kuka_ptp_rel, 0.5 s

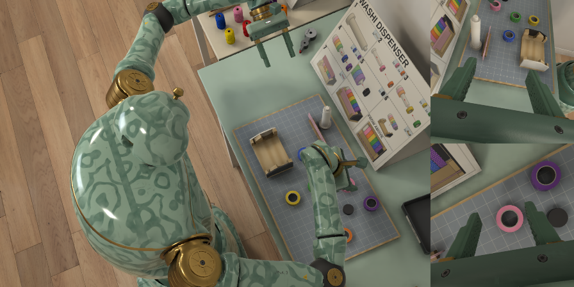R joints 71 24 -74 103 78 -118 -56, 548 -103 65, 46 -11 -88, -25 -97 0, 58. L joints 61 61 -43 90 153 -98 -38, 500 263 198, 0 -82 -57, -100 0 1, 66. Torso joints 292. Base. Camera 189 -494 1469, 3 42 -91, 92 -36 -13

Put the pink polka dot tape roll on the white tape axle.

R: PTP_REL {A1 -4.13, A2 0.65, A3 -2.00, A4 -0.80, A5 -6.97, A6 5.32, A7 -1.88}
L: PTP_REL {A1 0.05, A2 -0.03, A3 -0.05, A4 -0.08, A5 0.02, A6 -0.03, A7 -0.02}
